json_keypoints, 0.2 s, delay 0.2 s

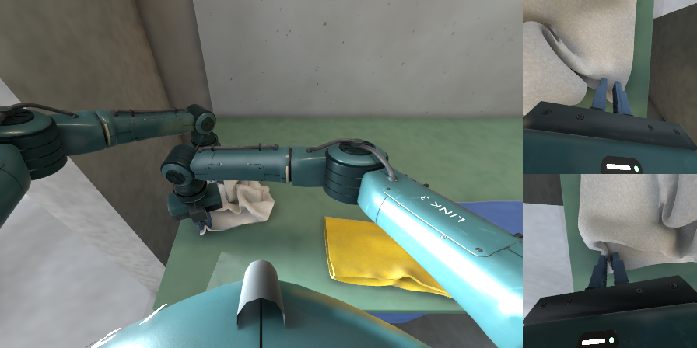R 396 149 816, 0 0 -100, 35 -94 0, 12. L 559 150 818, 0 0 -100, 40 92 0, 12. Base. Head 0 45. Camera 110 0 1286, 71 0 -71, 0 -100 0
{"right": {"points": [395.5, 149.0, 935.7, 389.9, 164.2, 815.7, 401.1, 134.0, 815.7]}, "left": {"points": [559.1, 150.2, 937.9, 565.7, 164.7, 817.9, 553.0, 135.2, 818.0]}, "base": [0.0, 0.0, 0.000], "head": [-0.001, 0.787]}

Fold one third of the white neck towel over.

{"right": {"points": [399.4, 143.6, 932.3, 393.8, 154.9, 812.2, 402.9, 130.3, 812.4]}, "left": {"points": [556.4, 144.0, 934.6, 561.4, 156.4, 814.6, 551.1, 132.4, 814.5]}, "head": [-0.001, 0.786]}
